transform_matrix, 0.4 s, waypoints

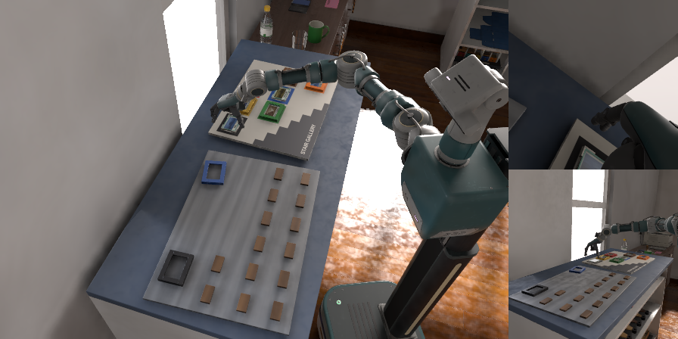R 552 -566 70, 0 0 -100, 90 -43 0, 96, tips 15 -9 124, 24 103 125, 6 103 125, -10 41 65, -21 39 59. Base. Camera 602 616 1144, -8 -65 -75, -99 11 1
matrix: 0.431 0.902 -0.003 0.552 0.902 -0.431 0.002 -0.566 0.001 -0.003 -1.000 0.070; gripper: 0.096; thumb: 0.015 -0.009 0.124; index: 0.024 0.103 0.125; middle: 0.006 0.103 0.125; ring: -0.010 0.041 0.065; little: -0.021 0.039 0.059
base: 0.000 0.000 0.000

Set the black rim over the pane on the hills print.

matrix: 0.414 0.910 -0.004 0.601 0.910 -0.414 0.001 -0.429 -0.001 -0.005 -1.000 0.074; index: 0.024 0.102 0.125; ring: -0.010 0.040 0.065; little: -0.021 0.039 0.060
